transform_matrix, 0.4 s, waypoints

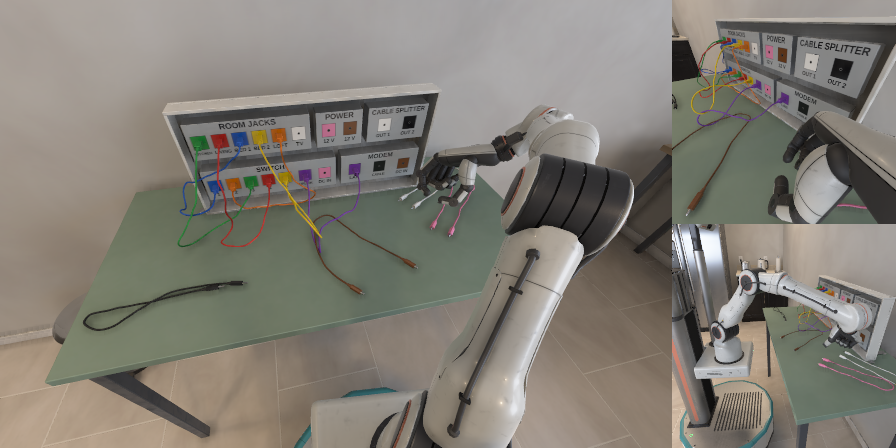R 593 -177 90, -30 42 -86, 82 58 -1, 12, tips 24 42 154, 25 91 157, 9 62 105, -14 57 94, -30 55 85. Base. Camera 23 147 583, 71 -7 -70, -10 -100 0
matrix: -0.492 0.817 -0.301 0.593 0.703 0.577 0.417 -0.177 0.514 -0.006 -0.858 0.090; gripper: 0.012; thumb: 0.024 0.042 0.154; index: 0.025 0.091 0.157; middle: 0.009 0.062 0.105; ring: -0.014 0.057 0.094; little: -0.030 0.055 0.085
base: 0.000 0.000 0.000

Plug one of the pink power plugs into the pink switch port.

matrix: -0.649 0.652 -0.392 0.597 0.558 0.758 0.338 -0.228 0.518 0.001 -0.855 0.053; index: 0.025 0.090 0.157; ring: -0.014 0.057 0.093
